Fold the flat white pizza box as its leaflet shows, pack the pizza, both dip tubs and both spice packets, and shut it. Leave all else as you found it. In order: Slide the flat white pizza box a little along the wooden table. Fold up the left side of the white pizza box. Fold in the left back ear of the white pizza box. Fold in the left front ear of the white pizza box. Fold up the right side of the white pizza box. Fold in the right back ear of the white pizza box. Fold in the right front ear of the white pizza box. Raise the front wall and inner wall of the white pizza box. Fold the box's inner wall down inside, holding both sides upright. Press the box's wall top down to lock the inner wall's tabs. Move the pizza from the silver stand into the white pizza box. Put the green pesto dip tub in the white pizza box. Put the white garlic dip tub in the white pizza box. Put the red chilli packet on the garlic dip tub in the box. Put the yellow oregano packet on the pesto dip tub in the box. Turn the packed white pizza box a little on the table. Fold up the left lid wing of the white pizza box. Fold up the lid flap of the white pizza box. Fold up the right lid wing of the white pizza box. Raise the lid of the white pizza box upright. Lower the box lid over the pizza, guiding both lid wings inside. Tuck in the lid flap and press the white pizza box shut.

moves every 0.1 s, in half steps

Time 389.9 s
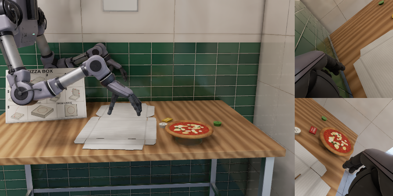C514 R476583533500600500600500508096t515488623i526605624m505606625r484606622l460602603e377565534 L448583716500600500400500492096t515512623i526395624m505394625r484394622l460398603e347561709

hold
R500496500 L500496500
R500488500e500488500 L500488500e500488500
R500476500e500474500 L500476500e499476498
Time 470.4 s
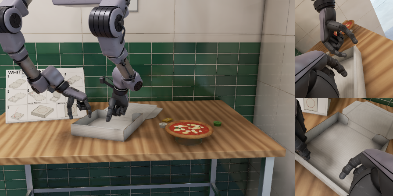C514 R457597557468590470509534594027t515518624i523575626m505543574r489540567l473538559e466494487 L423597567510600501401510491048t515497625i524411626m505457575r489460566l473462559e370493520

R501490502
hold
hold
hold
Rt500497501i501505501
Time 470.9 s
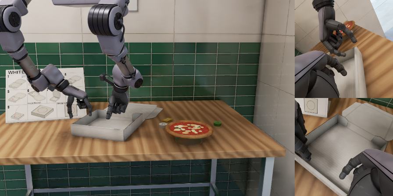C514 R458596557468590470509534594027t515518624i523575626m505543574r489540567l473538559e466494487 L423596567510599501401510491048t515497625i524410625m505457575r489460566l473462559e370493520

Rt499488502i501514502
Rt500478501i502522501
Rt500475498i502523498
hold
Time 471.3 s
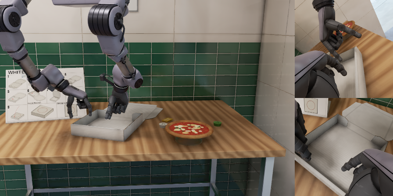C514 R458596557468590470509534594064t515493625i525601626m505543574r489540567l473538559e466494487 L423596567510599501401510491048t515497625i524410625m505457575r489460566l473462559e370493520

Rt500491498i501507498
hold
hold
R507498510503498500500t500506501i500498500 L505498511499502498500i500502498
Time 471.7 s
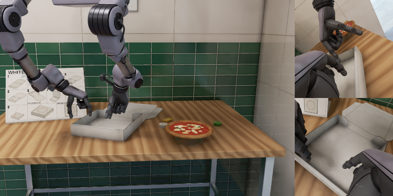C514 R458596557468590470509534594071t515488623i526605625m505543574r489540567l473538559e466494487 L423596567510599501401510491048t515497625i524410625m505457575r489460566l473462559e370493520

R514492524506494501500t500510501i499495501 L512492524499506498500t500497496i500505493
R529484545511488502500t500512501i499492501 L523486543499510496500t500493491i500505493
R541480562516482501500t500511499i499491501 L532480556498512494500t500495493i500504493
R549476573520480501500t500511494i499490500 L540476567499512491500t500496493i500504493
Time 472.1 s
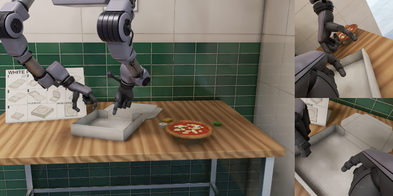C514 R465592568470592476498525597051t515503624i525594626m505543574r489540567l473538559e473499489 L429592577514599500401514498038t515490617i524417617m505457575r489460566l473462559e369498525

R552474581521478502500t500511489i499490495 L540476572498514490500t500497494i500503496
R553474583521476502500t500504493i499490490 L540474575496516491500t500492499i499507500m500500498r500500499l500500499
R554472584522476504500t500503493i500495493 L542474578496516491500t500500499i500501499m500500499r500500501l500501500
R552474581522478504500t500502495i500496493 L541474576499514491500t500498500i500503499r500500501
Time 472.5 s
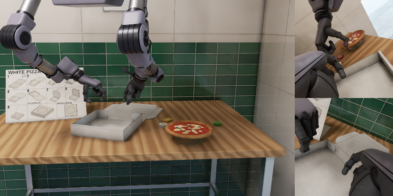C514 R475587584471595484483511598037t515511615i524583618m505543574r489540567l473538559e487509495 L437587591520598496402520508030t516485614i524423614m505457573r489460565l473462559e371509537

R555474581521478502500t500503500i500498500r500500499 L543474575499516491500t500493498i499507497m500500498r500500498l500500499
R556472583521478502500t500510499i499490497m500500498r500500498l500500499 L544474577496516491500t500501498i500498499m500500501r500501500l500499500
R555474581521478502500t500500499i500498497m500501500r500501500l500500501 L543474575496514491500t500500499i500499499m500500501r500501500
R555474581521478502500t501504498i500496499m500500499r500501499l500500499 L543474575498514490500t500505498i501494500r500500501l500500501
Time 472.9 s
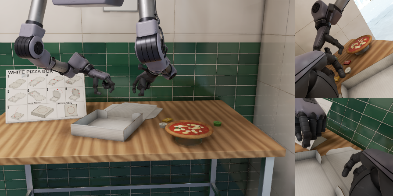C514 R489581605471596496464493593028t515517612i523576614m505544573r489540566l473538559e501517507 L448581609526596491406527519029t515484612i524423612m505457574r489461566l473462559e377520553

R553474583523476501500t501508497i500493498m500500497r500500497l500500498 L541474576498516490500
R554472584523476501500t500497500i500503499m500500501r500500501l500500501 L542472578497516492500t500502499
R553474583521478502500l500500501 L543474575497514492500
R555474581521478502500r500500502 L543474575499514491500
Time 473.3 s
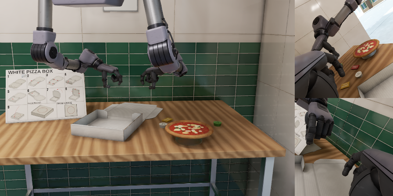C514 R500575623470595507448477582031t516515611i524579613m505544574r489540566l473538559e513522524 L457575626531594486411534530033t515486611i524420612m505457574r489460566l473462559e385526572

R556474583521478502500 L542472578498516490500
R555474581521478502500 L541472576498516490500
R555474581521476502500 L543474575497514492500
R553474580521478502500 L542476573497514492500
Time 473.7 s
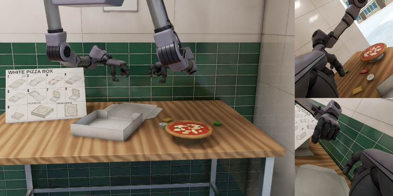C514 R512569642465592517435464567033t515513611i524580613m505544574r489540566l473538559e522524544 L467569642536591480417541539033t515486611i524420612m505457574r489460566l473462559e395527593

R555474581521478502500 L542474573499514491500
R550478575520480501500 L538474568499514491500
R544480567517482500500 L535478561498512494500
R533484550513486501500 L525484546499508496500
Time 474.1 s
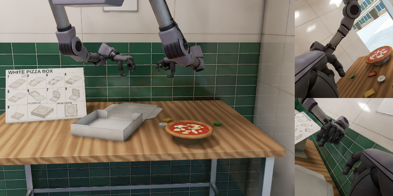C514 R523563658461589524427454551033t515513611i524580613m505544574r489540566l473538559e529520565 L475564656539589475424546546033t515486611i524420612m505457574r489460566l473462559e404523613

R520488532507492500500 L515490529500506497500
R508498511 L505498511
R502500503502500499500 L502500503
hold
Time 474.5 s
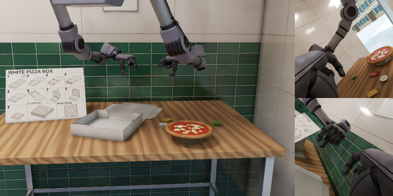C514 R525562661460588526426453548033t515513611i524580613m505544574r489540566l473538559e531517571 L477563659539588474426547548033t515486611i524420612m505457574r489460566l473462559e406520618

hold
B499499499
B492495492
B480489478
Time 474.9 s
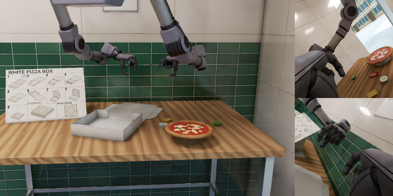C514 R527562658461588527427453549033t515513611i524580613m505544574r489540566l473538559e531517569 L479563657539589474426546549033t515487611i524420612m505457574r489460566l473462559e407520617

B466482463
B456476453
B452474449
B455476452
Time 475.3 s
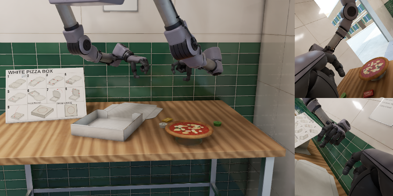C514 R541563627465588531433453558033t515513611i524580613m505544574r489540566l473538559e534517537 L493563632535588469433547558033t515487611i524420612m505457574r489460566l473462559e417520601

B462480460
B474486472
B487492485
B493494490
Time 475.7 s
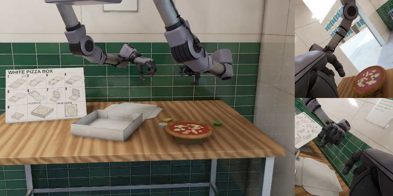C514 R549563603468588534439453564033t515513611i524580613m505544574r489540566l473538559e534517515 L502563612532589466439547564033t515487611i524420612m505457574r489460566l473462559e423520589

B488486482
B476475467
B466466455
B461463449
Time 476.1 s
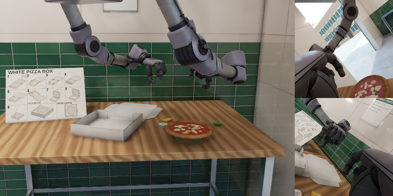C514 R560562576472588537446453570033t515513611i524580613m505544574r489540566l473538559e536517494 L514563590528588463446547570033t515487611i524420612m505457574r489460566l473462559e432520578

B463465452
B469470459
B479480473
B490491488
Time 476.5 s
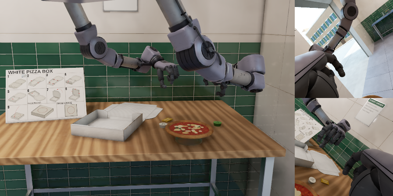C514 R568563546476588540454453575033t515513611i524580613m505544574r489540566l473538559e534517464 L524563565524588460454547575033t515487611i524420612m505457574r489460566l473462559e442520560

hold
hold
hold
hold
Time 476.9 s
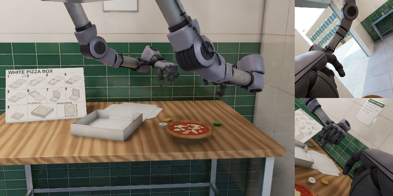C514 R568562547476588540454453575033t515513611i524580613m505544574r489540566l473538559e534517463 L524563566524588460454547575033t515487611i524420612m505457574r489460566l473462559e442520560

hold
hold
R500502500 L500502500
R500512500e500512500 L500512500e500512500
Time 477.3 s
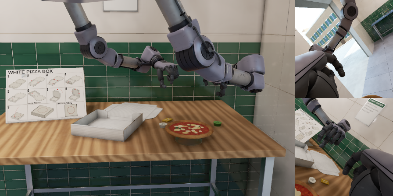C514 R568563547476588540454453575033t515513611i524580613m505544574r489540566l473538559e534517463 L524563566524588460454547575033t515487611i524420612m505457574r489460566l473462559e442520560

R500524500e500526500 L500524500e500526500
R500538500e500538500 L500538500e500538500
R500548500e501542502 L500548500e500542500
R500552500e500542503 L500552500e501542502
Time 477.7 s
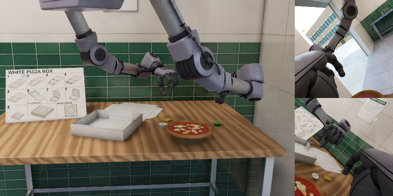C514 R568572547476588540454453575033t515513611i524580613m505544574r489540566l473538559e534525464 L524572566524588460454547575033t515487611i524420612m505457574r489460566l473462559e442527560

R500548500e500542503 L500548500e500542500
R500540500e500540500 L500540500e500540500
R500538500e500540500 L500538500e500540500
R500540500e500540500 L500540500e500540500
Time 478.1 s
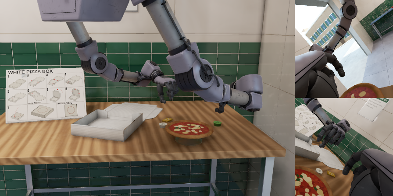C514 R568580547476588540454453575033t515513611i524580613m505544574r489540566l473538559e534534464 L524581566524588460454547575033t515487611i524420612m505457574r489460566l473462559e442536560

R500542500e500542500 L500540500e500542500
R500542500e500542500 L500542500e500542500
R500540500e500542500 L500542500e500540500
R500538500e499542498 L500538500e500540500
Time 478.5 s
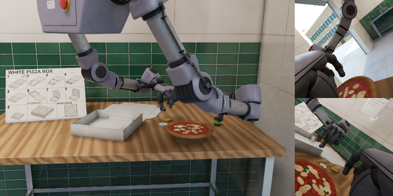C514 R568590547476588540454453575033t515513611i524580613m505544574r489540566l473538559e534543464 L524590566524588460454547575033t515487611i524420612m505457574r489460566l473462559e442545560

R500540500e500542500 L500538500e500540500
R500538500e499540498 L500538500e500540500
R500528500e499540496 L500528500e499542498
R500512500e499526496 L500512500e499526498
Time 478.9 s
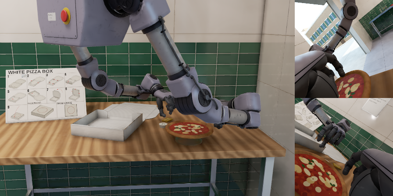C514 R568598547476588540454453575033t515513611i524580613m505544574r489540566l473538559e534552463 L524598566524588460454547575033t515487611i524420612m505457574r489460566l473462559e442555560

hold
hold
hold
hold
R500526500 L503524500
